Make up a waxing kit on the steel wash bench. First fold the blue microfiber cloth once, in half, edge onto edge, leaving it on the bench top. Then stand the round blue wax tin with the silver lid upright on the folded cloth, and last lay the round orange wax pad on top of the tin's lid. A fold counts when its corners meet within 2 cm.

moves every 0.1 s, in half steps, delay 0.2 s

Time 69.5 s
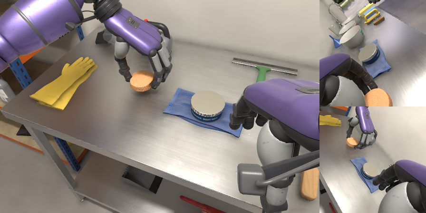C547 R540604307500600500498500600168t526481716i537682718m507683720r478684713l451681680e628591214 L479638415499600500405499532076t526473718i537371719m507371719r478376712l452372691e365588349

Lr500501500
Li500502500
L500496497m500502500
Lt500496500
hold
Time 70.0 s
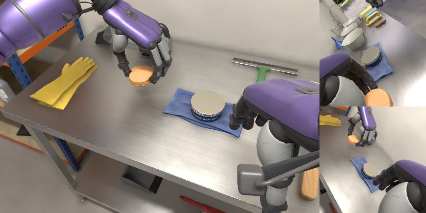C547 R540604307500600500498500600168t526481716i537682718m507683720r478684713l451681680e628591214 L479634415499600500405499532076t526473718i537371719m507371719r478377712l452373691e366586349

Li500503500m500503500l500501500
Lt500495500r500501500
Lm500503499
Lm500503499r500501500l500501500
Lt500495499i500503499r500501500l500502500
hold
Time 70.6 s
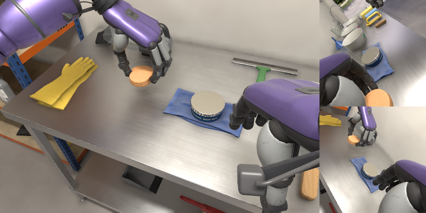C547 R540604307500600500498500600168t526481716i537682718m507683720r478684713l451681680e628591214 L479634415499600500405499532074t526472718i537372720m507372720r478378712l452374691e366586349

Li500503500
hold
L499484496
L500462497
L515452489m500503500r500501500
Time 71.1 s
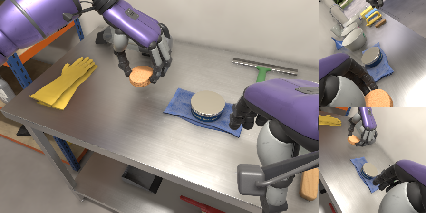C547 R540604307500600500498500600168t526481716i537682718m507683720r478684713l451681680e628591214 L479634415499600500405499532072t527471718i537373720m507372719r478379712l452376691e366586349

L537458475
L562478458t500495500
L582490448e576488491
L591496443
L592496441i500503499m500503499l499501500
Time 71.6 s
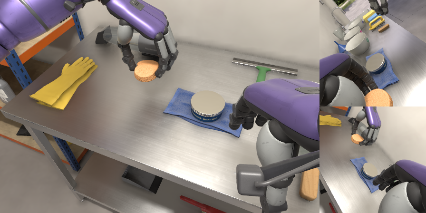C547 R540604307500600500498500600168t526481716i537682718m507683720r478684713l451681680e628591214 L487625410500600500405500532071t526471718i537373720m507373720r478380712l452376691e371582349

L592498441r500501500
L591500443l500501500
L591500443i500502500e583496479
L592500441e582496475
L584506446e579500475
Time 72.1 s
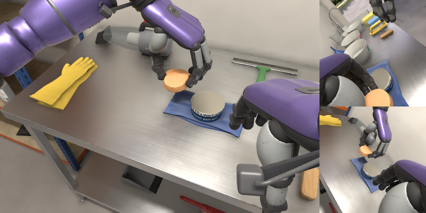C547 R540604307500600500498500600168t526481716i537682718m507683720r478684713l451681680e628591215 L512625396498600500405498532070t527470718i537375719m507374719r478380712l452377691e387581347

L571516453
L549528467
L525534480
L508532490
L500526494
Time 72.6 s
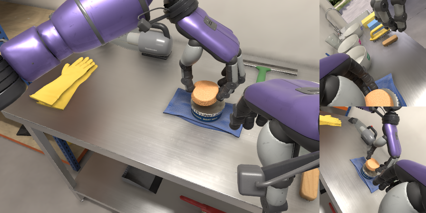C547 R540604307500600500498500600168t526481716i537682718m507683720r478684713l451681680e628591215 L533629384497600500405498532070t527470718i537374719m507374719r478381712l452377691e402580342

L497516497
hold
hold
hold
L500500497
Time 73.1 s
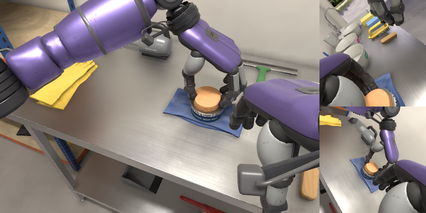C547 R540604307500600500498500600168t526481716i537682718m507683720r478684713l451681680e628591215 L534635383499600500405499532070t527470718i537374719m507374719r478381712l452377691e401585342

hold
hold
L497498497
hold
hold
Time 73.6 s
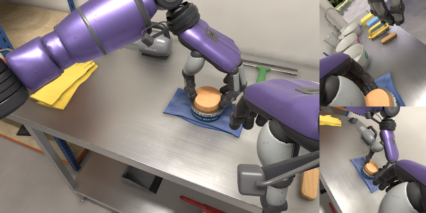C547 R540604307500600500498500600168t526481716i537682718m507683720r478684713l451681680e628591215 L534635383499600500405499532070t527471718i537374719m507374719r478381712l452377691e401585342

hold
Lt500499500i500497500m500497500r500494501l499494501
Lt500513500i500481501m500481501r500476502l499478501
L499494499t500525500i500468500m500472500r500463501l499465498
L500476497t500525499i500471499m500471499l501468495
L497454497m500482499r500480498
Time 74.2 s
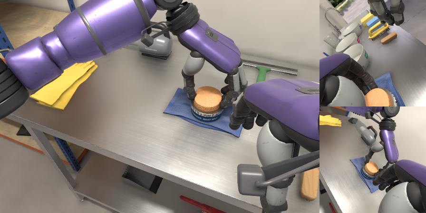C547 R540604307500600500498500600168t526481716i537682718m507683720r478684713l451681680e628591215 L534635383499600500405499532082t526475718i537367720m507366720r478371714l451367693e401585342

L492428497t500505500r500491499
L482416498l500498499e522450494
L459424499
L433438503
L416454508
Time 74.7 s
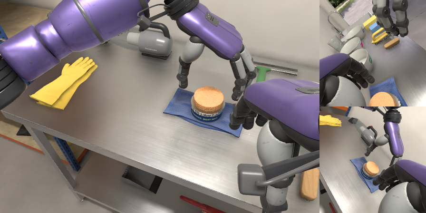C547 R540604307500600500498500600168t526481716i537682718m507683720r478684713l451681680e628591215 L533622383500600500405500532135t526499718i537338719m507337719r478337713l452335688e401578343

L409462509l500501501
L412468507e454500509
L419472506l500500501e466494507
L437478505e486492502
L457486503
